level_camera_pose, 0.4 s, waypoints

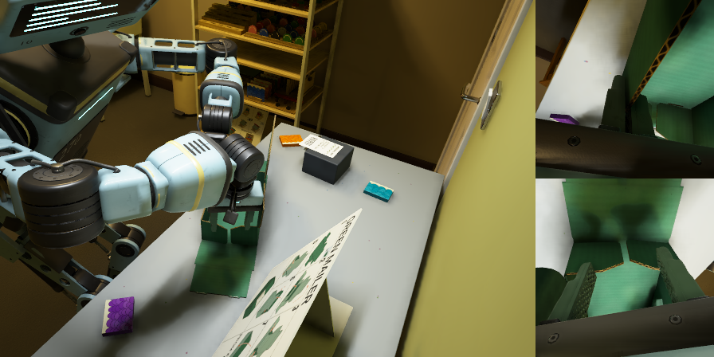R -40 625 624, -8 99 14, -98 -6 -19, 64. L -101 662 739, -4 85 -53, 100 0 -9, 3. Base. Camera 705, 4 62 79, 100 -7 0
R490656406492599514402494481064 L475666435496585447600500491003 B500500500

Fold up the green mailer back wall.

R489659409497599510400497507060 L475669435495585448600500491000
